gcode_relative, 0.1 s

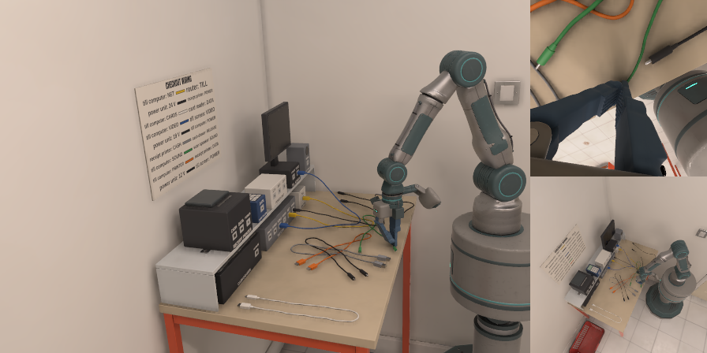R 330 234 836, 0 0 -100, -66 -75 0, 0. Base. Camera -48 1744 1594, 46 -83 -31, -88 -46 -8

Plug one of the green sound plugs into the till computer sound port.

G91 G1 X-1.5 Y3.2 Z-0.1 A0.3 B-0.1 C-5.6 S0.3
